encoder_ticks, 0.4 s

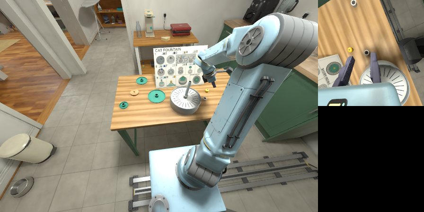R joints 35 22 25 111 -72 74 -78, 467 -225 1046, -13 -56 -82, -97 22 0, 40. Torso joints 511. Base. Camera 14 175 1491, 60 -7 -80, -12 -99 0
2442,2301,2331,3309,1224,2889,1156,40,511,0,0,2048

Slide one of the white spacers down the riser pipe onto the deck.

2488,2427,2243,3183,1234,2917,1199,40,511,0,0,2048
